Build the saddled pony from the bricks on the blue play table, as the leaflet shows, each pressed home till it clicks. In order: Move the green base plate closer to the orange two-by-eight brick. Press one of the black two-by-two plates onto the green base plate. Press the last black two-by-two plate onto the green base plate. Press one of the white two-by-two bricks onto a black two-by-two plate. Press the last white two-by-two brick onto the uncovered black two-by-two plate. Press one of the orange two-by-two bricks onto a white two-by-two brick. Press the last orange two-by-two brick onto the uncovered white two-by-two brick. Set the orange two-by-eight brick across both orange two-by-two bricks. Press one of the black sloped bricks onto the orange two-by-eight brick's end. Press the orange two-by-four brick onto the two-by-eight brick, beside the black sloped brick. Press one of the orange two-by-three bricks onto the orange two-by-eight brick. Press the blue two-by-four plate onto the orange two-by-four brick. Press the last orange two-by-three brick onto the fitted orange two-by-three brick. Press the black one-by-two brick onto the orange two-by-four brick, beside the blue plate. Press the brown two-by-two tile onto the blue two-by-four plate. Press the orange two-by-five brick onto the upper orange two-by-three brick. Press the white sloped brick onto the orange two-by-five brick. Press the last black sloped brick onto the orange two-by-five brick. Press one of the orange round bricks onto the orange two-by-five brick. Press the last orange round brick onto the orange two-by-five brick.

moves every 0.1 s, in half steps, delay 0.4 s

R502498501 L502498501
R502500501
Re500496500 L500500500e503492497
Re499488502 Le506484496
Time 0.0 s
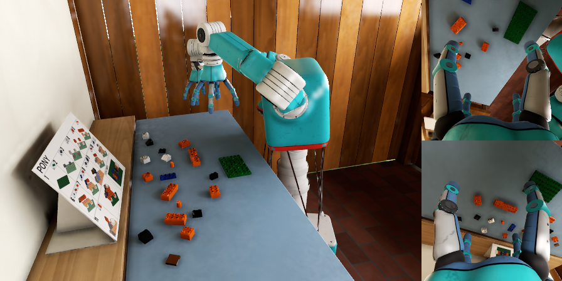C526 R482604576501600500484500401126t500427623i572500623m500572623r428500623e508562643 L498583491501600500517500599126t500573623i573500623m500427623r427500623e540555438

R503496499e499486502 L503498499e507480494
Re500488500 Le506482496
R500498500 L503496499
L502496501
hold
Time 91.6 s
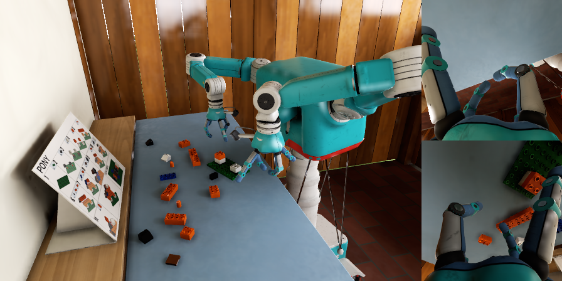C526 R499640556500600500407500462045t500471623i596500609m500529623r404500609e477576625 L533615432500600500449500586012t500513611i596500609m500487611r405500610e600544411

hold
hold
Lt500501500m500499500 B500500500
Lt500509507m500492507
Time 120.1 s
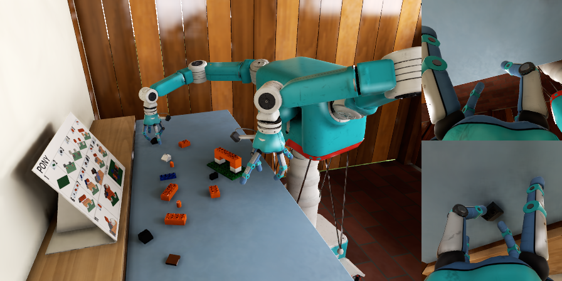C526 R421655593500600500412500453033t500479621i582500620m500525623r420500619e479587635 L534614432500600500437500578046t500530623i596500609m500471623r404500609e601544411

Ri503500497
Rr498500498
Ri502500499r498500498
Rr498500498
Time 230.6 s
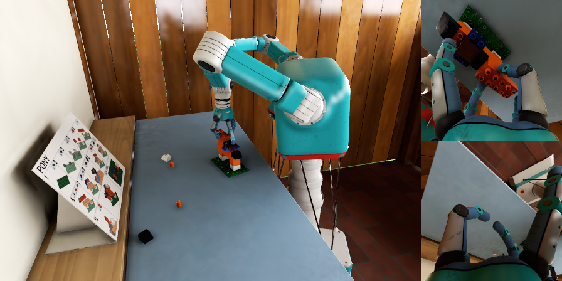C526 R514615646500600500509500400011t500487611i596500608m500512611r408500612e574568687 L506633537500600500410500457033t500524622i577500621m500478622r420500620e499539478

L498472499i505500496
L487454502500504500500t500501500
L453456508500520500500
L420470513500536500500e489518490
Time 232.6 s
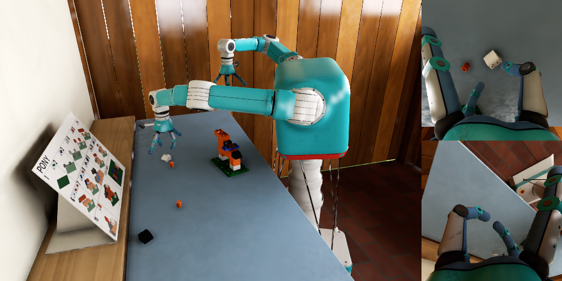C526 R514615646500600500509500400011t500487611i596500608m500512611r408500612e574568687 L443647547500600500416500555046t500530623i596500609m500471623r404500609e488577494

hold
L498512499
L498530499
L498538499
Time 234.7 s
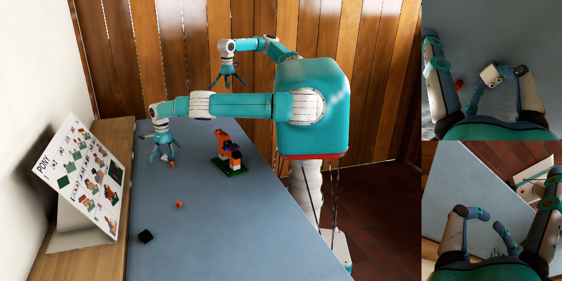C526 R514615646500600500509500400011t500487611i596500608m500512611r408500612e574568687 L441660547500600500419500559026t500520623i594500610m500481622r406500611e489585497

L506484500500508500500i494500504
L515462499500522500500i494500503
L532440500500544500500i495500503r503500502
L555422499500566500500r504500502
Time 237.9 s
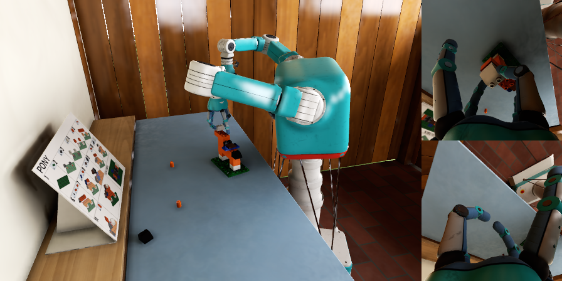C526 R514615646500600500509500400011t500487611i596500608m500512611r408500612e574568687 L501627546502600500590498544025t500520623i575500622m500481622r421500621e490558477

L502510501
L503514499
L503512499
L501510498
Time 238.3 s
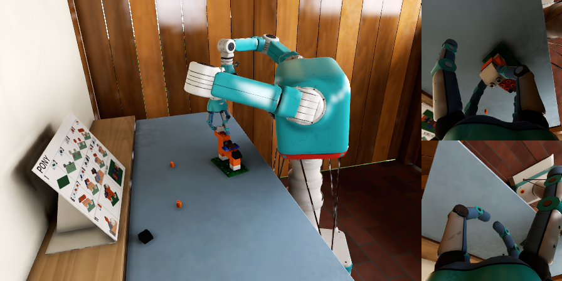C526 R514615646500600500509500400011t500487611i596500608m500512611r408500612e574568687 L501628546502600500590498544025t500520623i575500622m500481622r421500621e490558477

hold
hold
hold
hold
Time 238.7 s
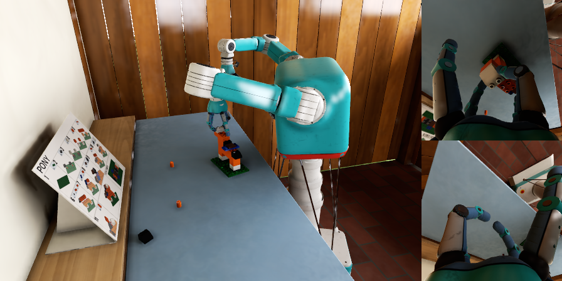C526 R514615646500600500509500400011t500487611i596500608m500512611r408500612e574568687 L501629546502600500590498544025t500519622i575500622m500481622r421500621e490559477

hold
L501506498t500488494m500518492
L503502499t500499500m500501500
L503500499t500501500m500499500
L503498499t500502500m500498500
Lt500503500m500497500
Lt500508500i506500497m500492500r495500497
Li512500494m500492500r490500494
Li514500492r487500491
Li513500491m500498500
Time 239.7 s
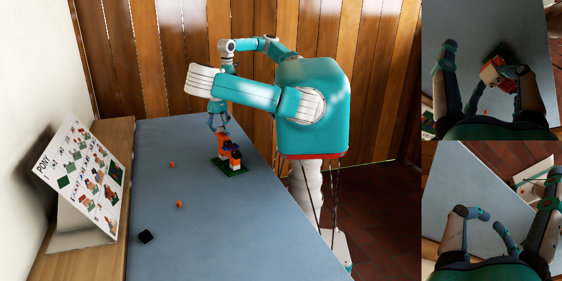C526 R514615646500600500509500400011t500487611i596500608m500512611r408500612e574568687 L501629546502600500590498544030t500522623i575500622m500478623r421500621e490559477

Li508500493r492500494
L501492498i506500495
L499474496i506500495r496500497
L494454487
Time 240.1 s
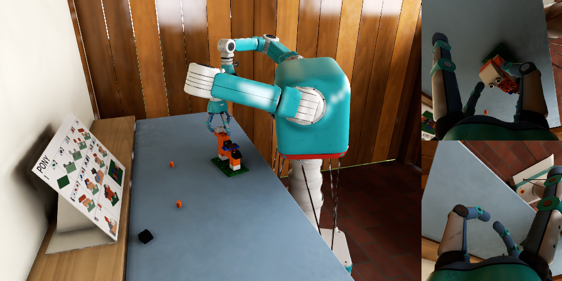C526 R514615646500600500509500400011t500487611i596500608m500512611r408500612e574568687 L501629546502600500590498544045t500529623i587500616m500471623r412500616e490559477

L480460458500498500500i503500498
L466478425500496500500e512490420
L455500403500494500500e516502402
L451514395499494502500e520512401
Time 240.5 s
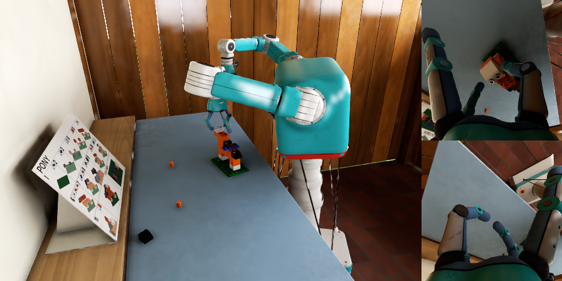C526 R514615646500600500509500400011t500487611i596500608m500512611r408500612e574568687 L500625546502600500590498544046t500530623i595500610m500471623r404500609e490558476

L451522393499494502500e526516403
L451522395
L449522394500496500500
L449522392500494500500
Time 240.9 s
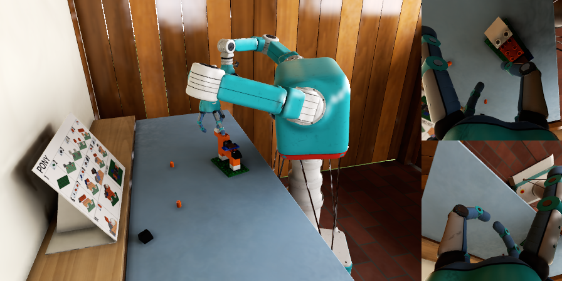C526 R514615646500600500509500400011t500487611i596500608m500512611r408500612e574568687 L492623529502600500588498547046t500530623i596500609m500471623r404500609e493556461

L451522395499494502500
L451522395499494502500
L451522395498494499500e540506450
L449522394
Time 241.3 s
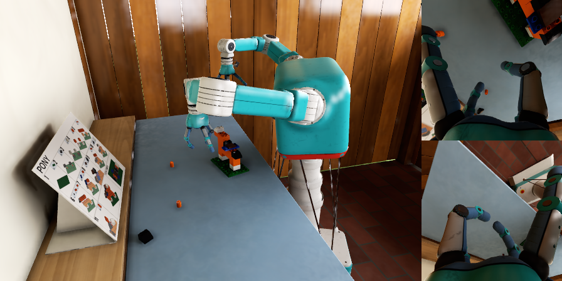C526 R514615646500600500509500400011t500487611i596500608m500512611r408500612e574568687 L482627508501600500587499550046t500530623i596500609m500471623r404500609e500560439

L450520397499496502500
L451522395499494502500
L451522395499494502500
L451522395500494500500
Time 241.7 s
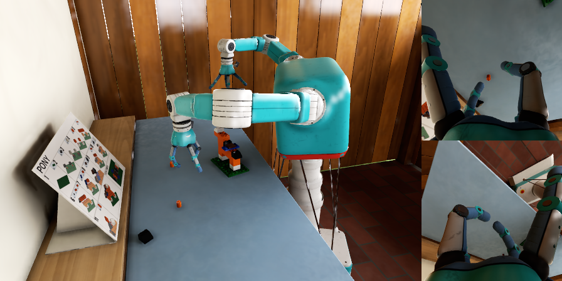C526 R514615646500600500509500400011t500487611i596500608m500512611r408500612e574568687 L470634482502600500584499554046t500530623i596500609m500471623r404500609e509563426

L451522395500496500500
L452522398499496502500
L456520405499494502500e493514502
L460516417499494502500e487510508
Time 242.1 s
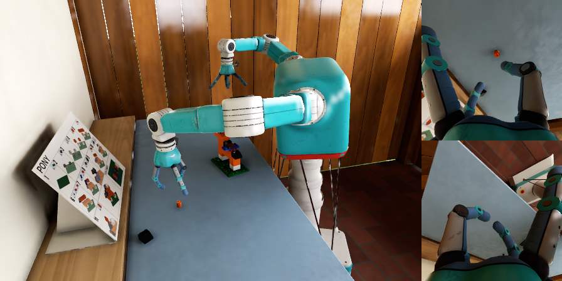C526 R514615646500600500509500400011t500487611i596500608m500512611r408500612e574568687 L460638461501600500582499557046t500530623i596500609m500471623r404500609e515566419

L467514434499496502500
L477516448499496502500
L485516468
L493514483500498500500
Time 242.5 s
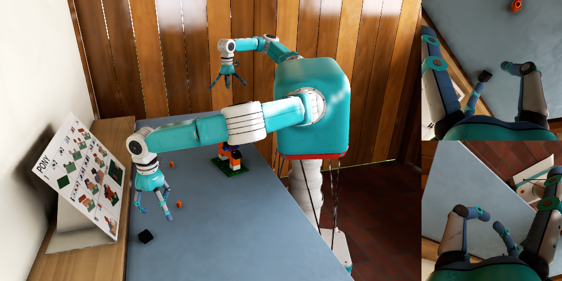C526 R514614646500600500509500400011t500487611i596500608m500512611r408500612e574568687 L449644436501600500580499561046t500530623i596500609m500471623r404500609e515570418

L498510493
hold
L500500500
hold
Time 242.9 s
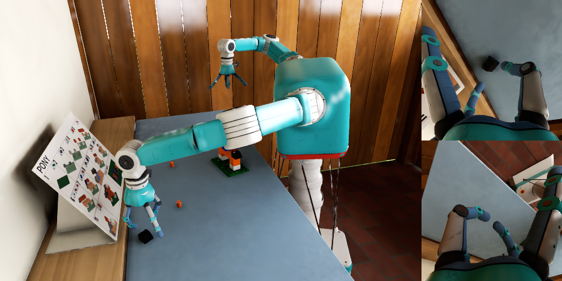C526 R514615646500600500509500400011t500487611i596500608m500512611r408500612e574568687 L444648426500600500578500562046t500530623i596500609m500471623r404500609e513573419

hold
hold
L500512500499502502500
L500530500
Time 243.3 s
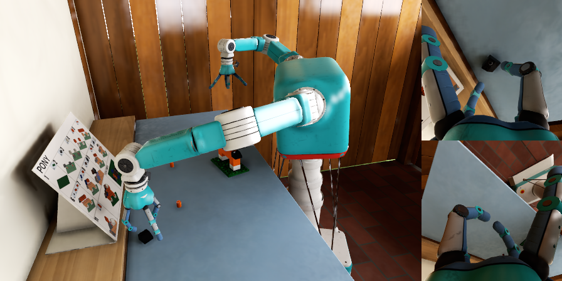C526 R514615646500600500509500400011t500487611i596500608m500512611r408500612e574568687 L443650426500600500578500563046t500530623i596500609m500471623r404500609e512574420

L500538500500502500500
L498534499
L499528502
L502518501
L503508499
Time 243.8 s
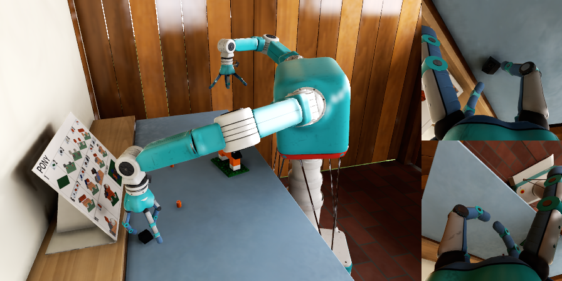C526 R514615646500600500509500400011t500487611i596500608m500512611r408500612e574568687 L443652426500600500578500562046t500530623i596500609m500471623r404500609e511576420

hold
hold
hold
Lt500493500m500508500
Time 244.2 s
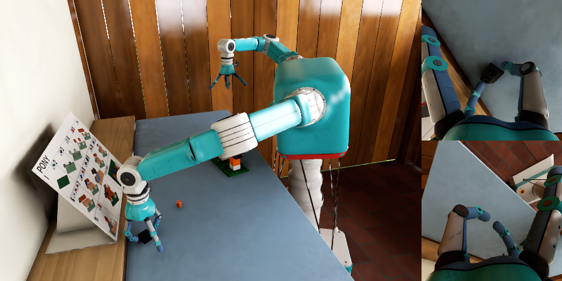C526 R514615646500600500509500400011t500487611i596500608m500512611r408500612e574568687 L443660426500600500579500562046t500530623i596500609m500471623r404500609e510579421

Lt500489500m500512500
Lt500489500m500512500
Lt500498499m500505498
Lt500491495i497500503m500515492r502500501
Lt500482489i495500504m500527483r504500504
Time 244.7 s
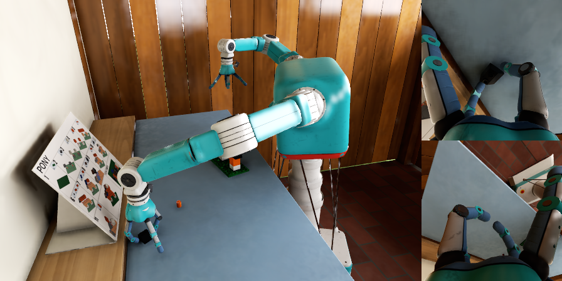C526 R514615646500600500509500400011t500487611i596500608m500512611r408500612e574568687 L443660426500600500579500562038t500526623i596500609m500474623r404500609e510580421

Lt500477486i495500504m500531479r506500505
Lt500478487i495500504m500530480r506500505
Li495500504r505500504
Lt500479488i495500504r505500503
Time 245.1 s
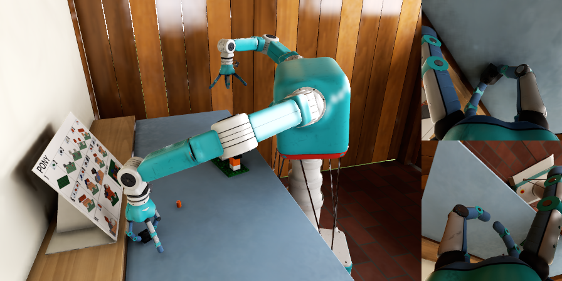C526 R514615646500600500509500400011t500487611i596500608m500512611r408500612e574568687 L443660426500600500579500562027t500521622i595500610m500481622r406500610e510580421

Li494500504
hold
Li496500502r505500503
L506488508i496500502r506500503
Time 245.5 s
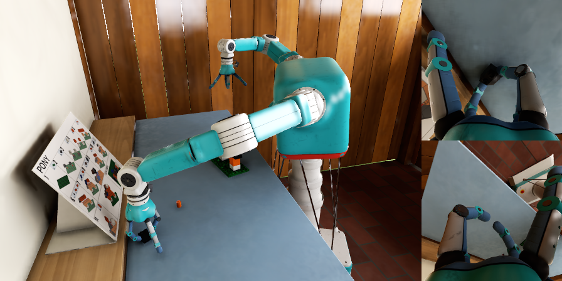C526 R514615646500600500509500400011t500487611i596500608m500512611r408500612e574568687 L443660426500600500579500562025t500520621i589500615m500481622r412500616e510580421

L514470522500502500500i496500502r506500503
L526460542500504500500i495500502r504500502
L540458568500506500500i495500502r504500502
L551460587500508500500
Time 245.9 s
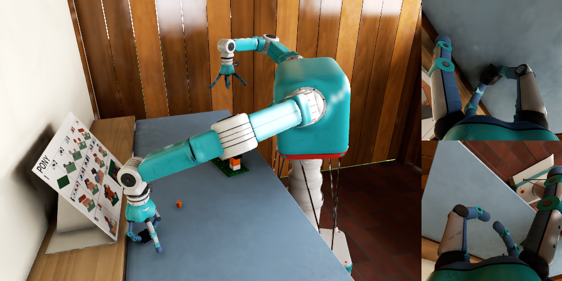C526 R514615646500600500509500400011t500487611i596500608m500512611r408500612e574568687 L443660426500600500579500562025t500520621i583500618m500481622r417500618e510580421

L558460597500508500500
L561460601500506500500
L561460601500506500500e503474505
L561460603501508498500e494478511
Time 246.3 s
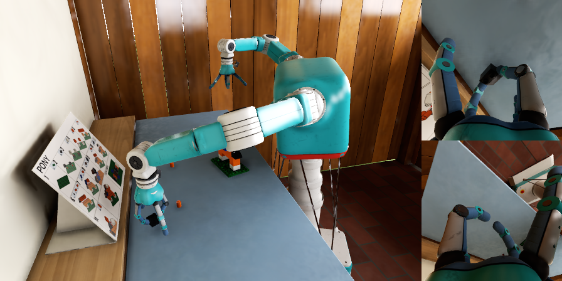C526 R514615646500600500509500400011t500487611i596500608m500512611r408500612e574568687 L450652438500600500581500559025t500520621i577500621m500481622r423500621e514574418

L561462603501508498500e489482513
L561462603502508501500e482480521
L561462601503508499500
L559460600501508498500
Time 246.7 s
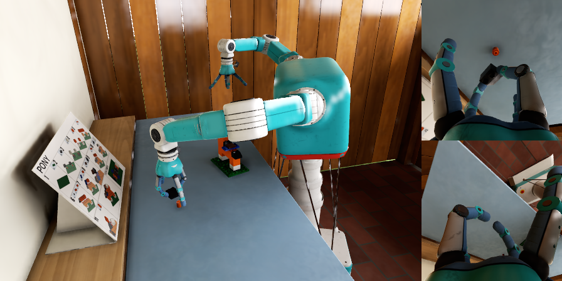C526 R514615646500600500509500400011t500487611i596500608m500512611r408500612e574568687 L463644460499600500584501554025t500520621i576500621m500481622r424500622e516568417

L561460603500508500500
L561462603500508500500
L561464603501506498500
L561468603503506499500e458474576
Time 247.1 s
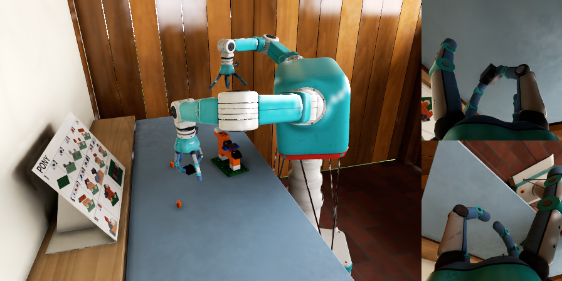C526 R514615646500600500509500400011t500487611i596500608m500512611r408500612e574568687 L474637480499600501587500550025t500520621i576500621m500481622r424500622e513564422

L563472603502508501500e458476587
L559478600500508500500e461482592
L556484592500508500500
L548488577502508501500
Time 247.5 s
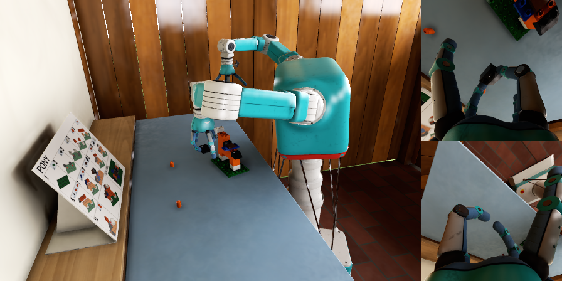C526 R514615646500600500509500400011t500487611i596500608m500512611r408500612e574568687 L489628506500600500590500544025t500520621i576500621m500481622r424500622e503561434

L540492564503508499500
L527500547
L516508527500502500500
L509510511
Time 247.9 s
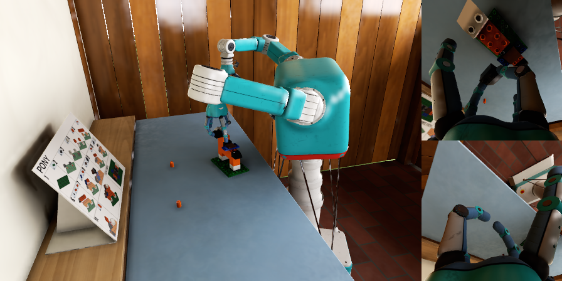C526 R514615646500600500509500400011t500487611i596500608m500512611r408500612e574568687 L500625525500600500592500539025t500520621i576500621m500481622r424500622e495556454

L503508503502502501500
hold
hold
hold
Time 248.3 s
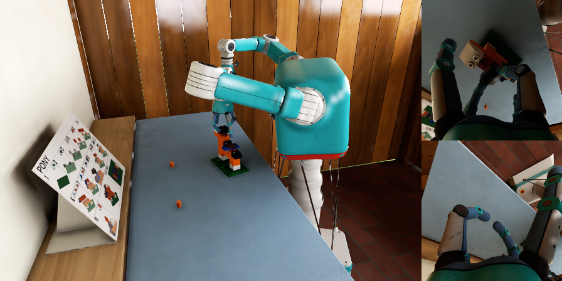C526 R514615646500600500509500400011t500487611i596500608m500512611r408500612e574568687 L506625536500600501593500536025t500520621i576500621m500481622r424500622e492556466

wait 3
L502500501
L502504501
L503506499
L503504499
